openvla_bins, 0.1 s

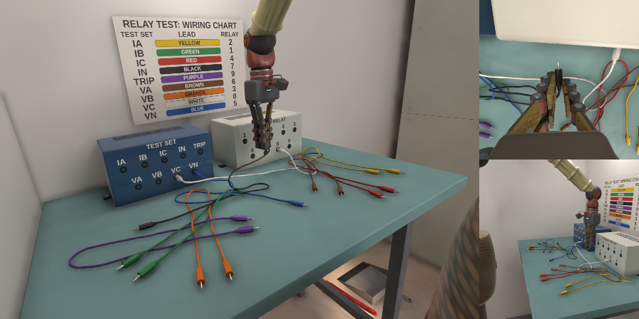R 73 -51 782, 7 95 30, 79 -24 57, 11. Base. Camera 309, -7 -94 -32

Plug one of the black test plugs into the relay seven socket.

135 133 138 128 131 129 0 128 128 128
